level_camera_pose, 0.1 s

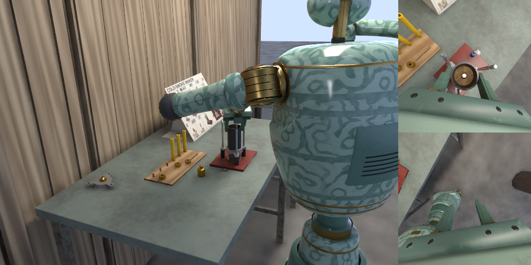R 597 321 1432, 0 100 -1, 89 0 45, 48. L 129 496 1342, -5 87 50, 100 0 9, 57. Base. Camera 654, -1 36 93, 100 4 0
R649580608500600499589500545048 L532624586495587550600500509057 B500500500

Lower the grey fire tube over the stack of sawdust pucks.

L532624586495587550600500509072
